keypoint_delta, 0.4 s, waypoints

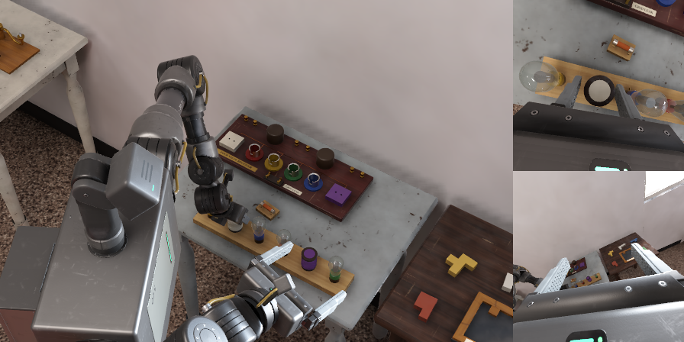R 74 1078 696, 66 32 68, 69 12 -72, 110. L -85 1723 1307, 25 88 41, 86 0 -51, 59. Base. Camera 1798, -1 76 65, 100 1 0

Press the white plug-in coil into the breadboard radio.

R500500500 L500500500480499513520499489 B500500500
